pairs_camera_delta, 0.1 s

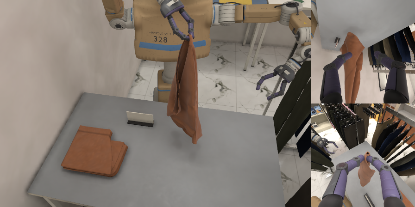R 122 -245 869, 56 83 6, -74 53 -40, 0, tips 0 -5 147, 0 12 148. L 501 -51 1119, -61 71 34, 42 66 -62, 55, tips 0 36 146, 0 -36 147. Base. Camera 1177, -4 -67 -74

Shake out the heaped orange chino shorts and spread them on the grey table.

R: position x=+1 y=-2 z=+2 rotation rx=-0.3 ry=-1.7 rz=-1.1 thumb thumb_x=+0 thumb_y=+30 thumb_z=-19 index index_x=+0 index_y=-43 index_z=-30 | L: position x=-1 y=+3 z=+2 rotation rx=-0.1 ry=+0.3 rz=+1.1 grip=-10 thumb thumb_x=+0 thumb_y=-5 thumb_z=+0 index index_x=+0 index_y=+5 index_z=+0 | base forward=+0 left=+0 turn_left=+0.0
